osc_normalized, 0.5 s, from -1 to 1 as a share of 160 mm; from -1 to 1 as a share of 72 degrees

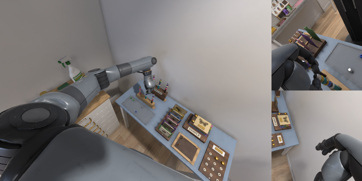R 254 -681 1361, -26 -12 -96, 93 24 -28, 96, tips 17 -13 122, 29 106 123, 6 107 125, -18 107 121. L 570 108 959, 1 0 -100, 69 73 0, 2, tips 17 -32 107, 25 -57 108, 6 -44 64, -13 -42 57. Base. Head 22 53. Camera 119 27 1559, 56 22 -80, 37 -93 0

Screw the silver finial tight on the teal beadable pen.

[0.000, 0.000, 0.000, 0.000, 0.000, 0.000, -1.00, 0.000, 0.000, 0.000, 0.000, 0.000, 0.000, 0.000, 0.000, 0.000, 0.000, 0.000, 0.000, 0.021, 0.009, -0.004, 0.002, -0.004, 0.088, 0.88, -0.007, 0.051, 0.018, 0.006, -0.053, 0.022, 0.000, 0.000, 0.000, -0.001, 0.000, -0.004, 0.000, 0.000, 0.000, 0.000, 0.000]
